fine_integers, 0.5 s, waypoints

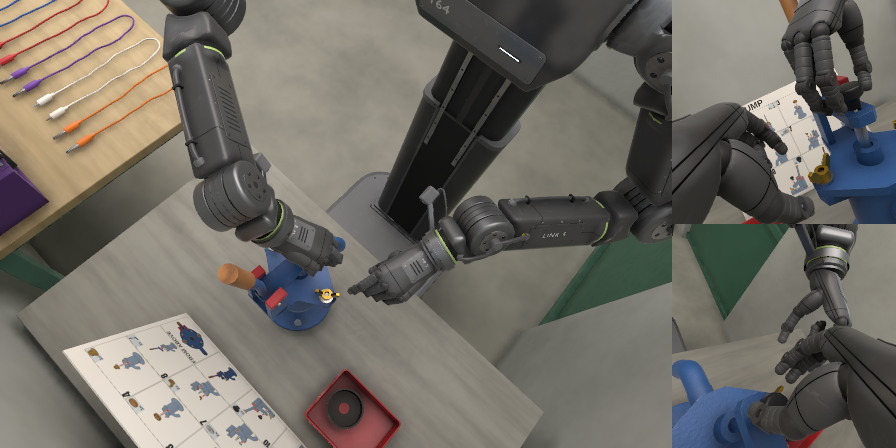R 439 7 302, 0 0 -100, -51 86 0, 36, tips 24 19 104, 20 67 105, 5 68 105, -9 34 55, -18 33 50. L 402 96 274, 34 -38 -86, -93 1 -37, 30, tips 12 -10 105, 12 -69 106, 5 -37 62, -9 -33 55, -18 -33 50. Base. Camera 616 144 962, -34 -20 -92, -68 73 9
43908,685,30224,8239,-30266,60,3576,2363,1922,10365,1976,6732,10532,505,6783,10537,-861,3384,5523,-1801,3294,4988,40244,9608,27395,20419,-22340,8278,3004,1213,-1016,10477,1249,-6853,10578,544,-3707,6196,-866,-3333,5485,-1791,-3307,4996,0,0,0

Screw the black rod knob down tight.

45000,-225,30198,8514,-30263,-34,3356,-395,2050,10040,1954,6816,10530,502,6798,10538,-871,3387,5443,-1739,3344,4925,40418,9812,27281,20415,-22324,8282,3023,1207,-1044,10476,1252,-6935,10576,545,-3708,6206,-876,-3337,5502,-1763,-3306,4995,27,11,6
